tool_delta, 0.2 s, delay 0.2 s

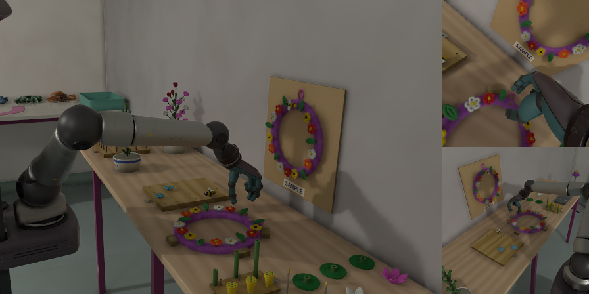R 82 473 1155, 0 100 0, 85 0 53, 45, tips 15 17 125, 24 77 126, 6 77 125, -10 40 66, -21 40 59. Base. Camera 557, 1 26 96, 100 -3 0

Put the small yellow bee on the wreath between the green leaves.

R569502500500500436501t500500500i500500500m500499500r500500500l500500500 B500500500
